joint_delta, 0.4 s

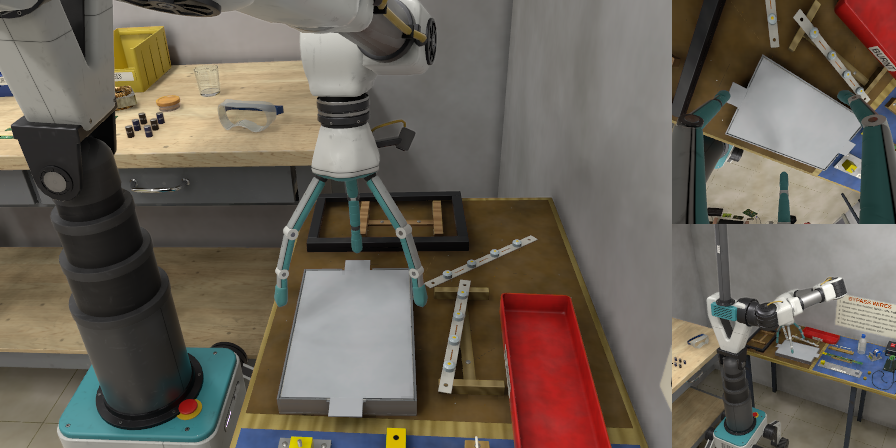R joints 107 39 -123 116 -95 72 -14, 413 -153 768, 0 -15 -99, 1 -99 15, 175, tips 0 -96 199, 84 48 200, -83 48 200. Torso joints 283. Camera 483 -774 1234, -12 84 -52, 99 9 -7

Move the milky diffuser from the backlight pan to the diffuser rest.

R483515495498481475492500t500500500i500500500m500500500
